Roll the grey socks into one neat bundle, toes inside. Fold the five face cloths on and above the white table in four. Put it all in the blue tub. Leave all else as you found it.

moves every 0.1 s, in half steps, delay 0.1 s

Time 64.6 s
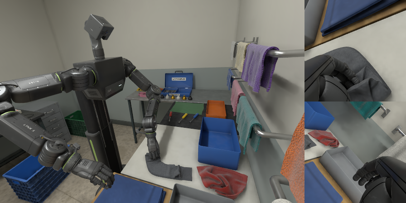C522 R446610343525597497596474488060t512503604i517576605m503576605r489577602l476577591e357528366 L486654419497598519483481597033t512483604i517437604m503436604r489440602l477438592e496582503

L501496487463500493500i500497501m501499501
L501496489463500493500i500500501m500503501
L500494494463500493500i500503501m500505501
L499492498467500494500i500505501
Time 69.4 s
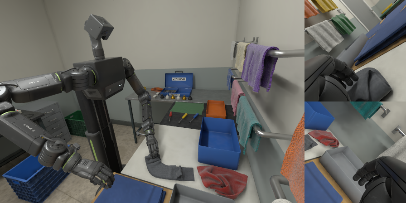C522 R446610343525597497596474488060t512503604i517576605m503576605r489577602l476577591e357528366 L486653418508588453485548587051t513492604i517428606m503428605r489428602l477427592e476601529

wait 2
Lt500502501
hold
L500502500496500501500t500495500i500504500m500505500r500505500l500504500
L502506499494500500500t500497500
L501508498489500499500m500505500r500505500
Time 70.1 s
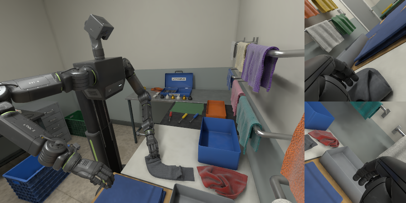C522 R446610343525597497596474488060t512503604i517576605m503576605r489577602l476577591e357528366 L486653418508588452485548586046t513490605i517430606m504431605r489430602l477429592e476601529

L501508498489500497500t500496500i500505500m500505500r500505500l500503499
L499508498489500497500t500496500m500505500r500505500l500503500
L499510498489500497500t500497500i500505500m500505500r500505500l500504500
L500508500487500497500t500497500i501506500m500505500r500505500l500505500
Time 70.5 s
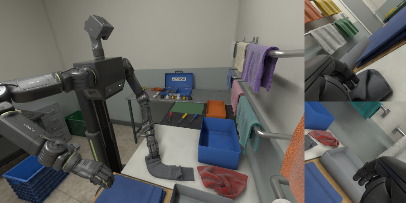C522 R446610343525597497596474488060t512503604i517576605m503576605r489577602l476577591e357528366 L486654417509585448486553584033t513482604i517435606m504437605r489437602l477433592e472602528

L500508500487500497500t500497500i501506500m500505500r500505500
L500508500487500499500i500506500m500505500r500505500l500504500
L500506500489498499500t500499501i500507500m500505500r500505500l500505500
L500506500489498497500t499499501i500507500m500505500r500506500l500505500
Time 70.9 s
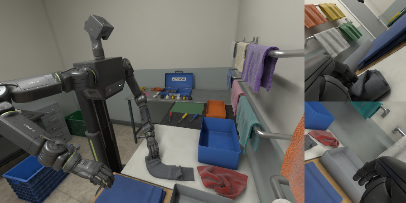C522 R446610343525597497596474488060t512503604i517576605m503576605r489577602l476577591e357528366 L486655417509581442487559580021t513476604i518442606m504443605r489443602l477438592e467604528

L500504500489500497500t499499501i500507500m500505500r500506500l500505500
L499504502489500499500t499498501i500507500m500505500r500506500l500505500
Lt500498501i500507500m500505500r500506500l500505500
Lt500497500i500508499m500505500r500506500l500505500
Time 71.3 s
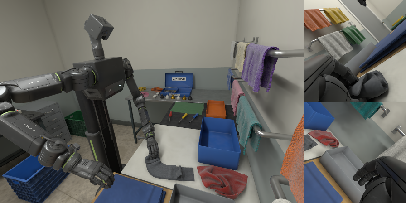C522 R446610343525597497596474488060t512503604i517576605m503576605r489577602l476577591e357528366 L486655416510577438487563576011t513472604i518449606m504449606r489450602l476445592e464605527

Lt500495500i500509499m500506500r500506500l500505500
Lt500495500i500510498m500506500r500506500l500505500
Lt500499499i499505498m500507499r500506499l501506500
Lm500508498r500506499l501506500
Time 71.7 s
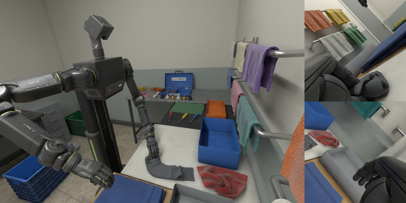C522 R446610343525597497596474488060t512503604i517576605m503576605r489577602l476577591e357528366 L486655416510577437487564576006t513472606i519452607m503453607r489456603l476451592e463605527

Lt500499499m500509498l500506500
Lt500496499i500506498m500503498l500506500
Lt501489497i499510496m501504497
Lt502482494i499513495m501505496
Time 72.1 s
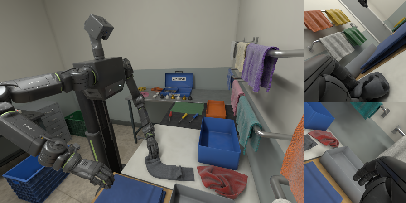C522 R446610342525597497596474488060t512503604i517576605m503576605r489577602l476577591e357528366 L486655416510577436487564575006t512474605i518455606m503455607r489460602l476458592e463605526

Lt502478492i498515494m501507496
hold
Li497513495
hold
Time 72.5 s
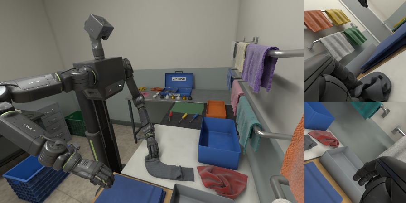C522 R446610343525597497596474488060t512503604i517576605m503576605r489577602l476577591e357528366 L486655416510577436487564575004t513473605i522458606m504455606r489460603l477460592e463605527

hold
Lm500507497
Lt502478492
L500500506504500499500
L499496511508500500500
L498490517515500500500
L496486522519500503500t502477492
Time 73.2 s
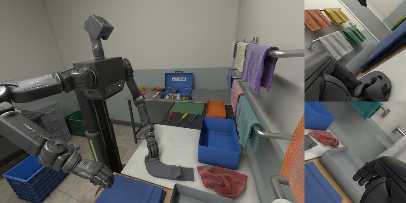C522 R446610342525597497596474488060t512503604i517576605m503576605r489577602l476577591e357528366 L486655417511578438487562577004t513474605i522458606m504456606r489460603l477460592e463605527

L493484529522500504500
L493486535522498504500
L492490541520498505500i495512495m500508497
L491492544520498505500e545478536
